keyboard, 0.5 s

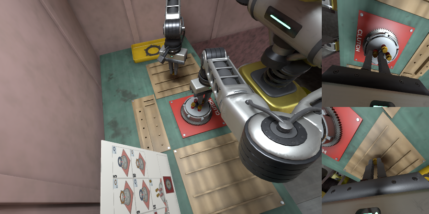R 15 507 531, 0 100 1, -93 0 38, 11. L 126 508 353, 0 100 0, -96 0 -30, 18. Base. Camera 599, -8 84 54, 100 9 0

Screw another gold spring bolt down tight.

R> x11 L> x18
